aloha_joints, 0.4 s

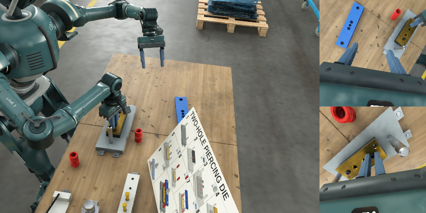R joints 72 20 -79 98 -106 97 86, 429 -34 69, 0 0 -100, -19 -98 0, 11. L joints 71 65 -57 110 -85 76 -12, 482 233 212, 31 -44 -84, -81 -58 0, 72. Torso joints 377. Base. Camera 876 -784 925, -24 71 -66, 93 37 6
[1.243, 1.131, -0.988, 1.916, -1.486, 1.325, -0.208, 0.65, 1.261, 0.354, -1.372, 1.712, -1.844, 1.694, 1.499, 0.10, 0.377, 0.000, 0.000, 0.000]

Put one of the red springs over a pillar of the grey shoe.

[1.243, 1.130, -0.988, 1.915, -1.486, 1.325, -0.208, 0.65, 1.253, 0.356, -1.361, 1.711, -1.851, 1.701, 1.608, 0.00, 0.377, 0.000, 0.000, 0.000]
